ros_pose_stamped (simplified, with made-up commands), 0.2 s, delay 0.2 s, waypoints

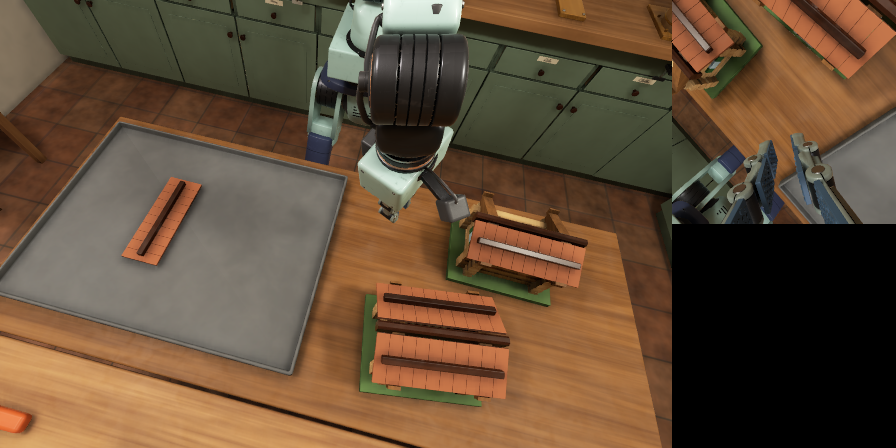R 532 112 234, -25 14 -96, 85 -44 -29, 19. Base. Camera 840 53 671, -49 -5 -87, -23 97 8
pose: {position: {x: 0.5319, y: 0.1121, z: 0.2344}, orientation: {x: -0.845, y: -0.515, z: 0.073, w: 0.126}}
gripper: {position: 0.0191}
base: {forward: 0.0000, left: 0.0000, turn_left: 0.000}

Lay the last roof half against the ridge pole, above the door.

pose: {position: {x: 0.5283, y: -0.0019, z: 0.2344}, orientation: {x: -0.914, y: -0.390, z: 0.040, w: 0.100}}
